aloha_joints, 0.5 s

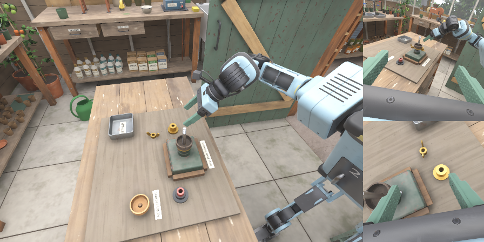R joints -4 80 50 132 -121 87 60, 442 -497 148, 59 -30 -75, -47 -88 -2, 80. L joints 68 29 -7 131 -81 69 -12, 412 92 293, 15 -99 -7, -99 -15 0, 110. Torso joints 379. Base. Camera 677 -74 604, -31 -63 -71, -90 44 1
[1.184, 0.504, -0.117, 2.289, -1.422, 1.196, -0.202, 1.00, -0.067, 1.399, 0.865, 2.303, -2.113, 1.515, 1.047, 0.73, 0.379, 0.000, 0.000, 0.000]

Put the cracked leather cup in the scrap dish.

[1.185, 0.504, -0.118, 2.290, -1.424, 1.196, -0.199, 1.00, -0.078, 1.675, 0.774, 2.410, -2.091, 1.406, 1.330, 0.73, 0.379, 0.000, 0.000, 0.000]
